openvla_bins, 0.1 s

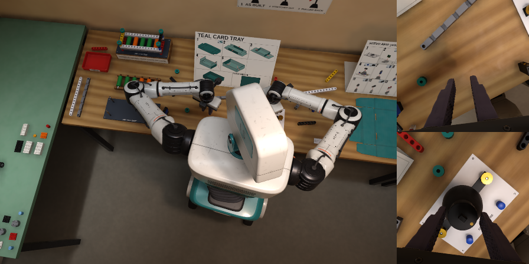R 350 -106 1530, 4 30 95, 37 88 -29, 64. L 45 -109 1509, 4 30 95, 86 48 -18, 28. Base. Camera 1524, -4 -30 -95

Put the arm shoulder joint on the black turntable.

128 127 125 128 128 128 127 125 128 129 128 126 122 102 128 128 128
